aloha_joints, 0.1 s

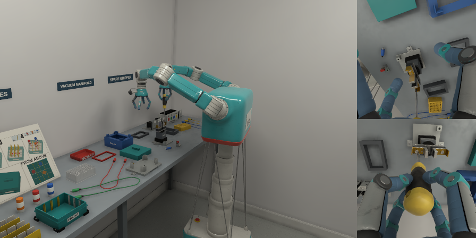R joints 108 30 -74 74 -70 97 -153, 469 -30 1163, -1 2 -100, 75 66 0, 23, tips 0 -15 123, 20 0 122, 0 21 122, -18 0 122. L joints 118 38 -112 65 -49 80 59, 552 157 1128, 0 0 -100, 94 35 0, 64, tips 0 39 123, 97 0 108, 0 -39 123, -96 0 109. Torso joints 479. Base. Camera -329 1670 1549, 36 -89 -27, -92 -39 4
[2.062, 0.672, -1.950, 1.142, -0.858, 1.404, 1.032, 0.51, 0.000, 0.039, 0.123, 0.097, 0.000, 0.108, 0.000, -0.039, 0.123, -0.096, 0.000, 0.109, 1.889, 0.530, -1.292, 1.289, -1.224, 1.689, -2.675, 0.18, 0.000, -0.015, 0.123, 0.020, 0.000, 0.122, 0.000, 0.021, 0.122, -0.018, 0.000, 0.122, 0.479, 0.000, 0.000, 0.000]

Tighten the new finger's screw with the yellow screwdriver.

[2.062, 0.671, -1.950, 1.142, -0.858, 1.404, 1.032, 0.52, 0.000, 0.039, 0.123, 0.097, 0.000, 0.108, 0.000, -0.040, 0.123, -0.097, 0.000, 0.109, 1.890, 0.530, -1.292, 1.290, -1.224, 1.691, -2.673, 0.06, 0.002, 0.015, 0.102, -0.022, -0.001, 0.086, 0.009, -0.019, 0.090, 0.018, -0.001, 0.092, 0.479, 0.000, 0.000, 0.000]
